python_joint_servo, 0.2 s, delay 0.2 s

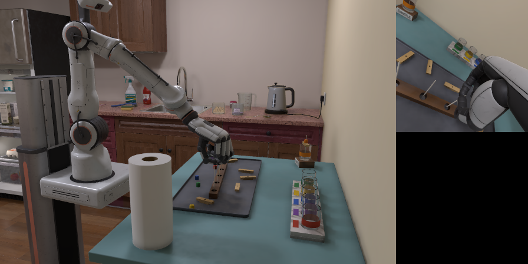R joints -16 -7 136 -39 13 39, 539 129 92, 9 1 -100, 99 11 9, 0, tips 24 56 154, 27 74 156, 9 62 98, -14 57 88, -30 57 79. Torso joints 484. Base. Camera 938 -971 486, -39 89 -22, 92 40 0
arm.servo_j([-0.274, -0.126, 2.376, -0.674, 0.229, 0.672])
arm.gripper.move(0.000)
arm.move_thumb(0.024, 0.056, 0.154)
arm.move_index(0.027, 0.074, 0.156)
arm.move_middle(0.009, 0.062, 0.098)
arm.move_ring(-0.014, 0.057, 0.088)
arm.move_little(-0.030, 0.057, 0.079)
torso.move(0.484)
base.move(0.000, 0.000, 0.000)

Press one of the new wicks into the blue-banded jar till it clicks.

arm.servo_j([-0.229, -0.080, 2.216, -0.387, 0.327, 0.300])
arm.move_thumb(0.026, 0.066, 0.149)
arm.move_index(0.029, 0.065, 0.151)
arm.move_middle(0.009, 0.062, 0.092)
arm.move_ring(-0.015, 0.059, 0.081)
arm.move_little(-0.030, 0.059, 0.074)
